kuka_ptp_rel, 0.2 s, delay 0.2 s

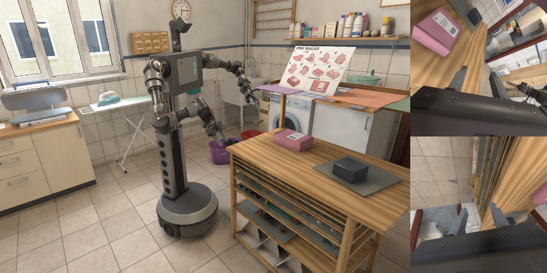R joints 36 34 -42 112 -84 -58 -42, 531 -218 1004, 53 11 -84, 4 99 16, 50. L joints 52 68 -87 119 2 -15 108, 533 254 1100, 69 -59 -42, -27 -75 60, 51. Torso joints 926. Base. Camera 1207 -1344 1609, -53 75 -40, 83 56 -6

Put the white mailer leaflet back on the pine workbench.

R: PTP_REL {A1 -0.08, A2 0.02, A3 0.10, A4 -0.26, A5 0.38, A6 0.09, A7 -0.53}
L: PTP_REL {A1 -1.54, A2 6.39, A3 0.54, A4 1.22, A5 2.86, A6 4.86, A7 -1.21}
L: GRIP(53.7)
